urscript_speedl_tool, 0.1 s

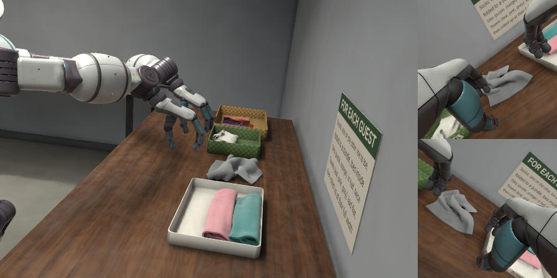R -40 465 1247, 15 99 -3, 98 -16 -10, 56, tips 22 20 153, 30 97 154, 6 97 154. L -8 464 1425, 15 99 -3, -96 15 23, 56, tips 21 -20 153, 30 -96 154, 6 -96 154. Base. Camera 1402, 3 33 94, 100 -9 0

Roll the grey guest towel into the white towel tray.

speedl(in_tool([0.059, 0.097, 0.041, 0.07, 0.05, -0.01]), a=5) # right
rq_move(135) # right
set_thumb([0.000, 0.000, 0.000]) # right
set_index([0.000, 0.000, 0.000]) # right
set_middle([0.000, 0.000, 0.000]) # right
speedl(in_tool([-0.074, -0.086, 0.040, -0.09, -0.01, 0.01]), a=5) # left
rq_move(136) # left
set_thumb([0.000, 0.000, 0.000]) # left
set_index([0.000, 0.000, 0.000]) # left
set_middle([0.000, 0.000, 0.000]) # left
set_base([0.000, 0.000, 0.00])
